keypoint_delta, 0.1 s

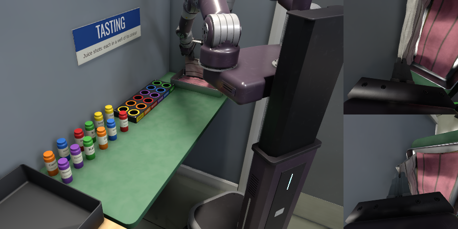R 277 574 1409, 26 82 51, -37 57 -73, 3. L 121 575 1489, 25 83 50, -38 56 -73, 2. Base. Camera 706, 1 54 84, 100 -2 0

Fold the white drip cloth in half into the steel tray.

R497502495503499501500504494 L497502494502498504498503498 B500500500
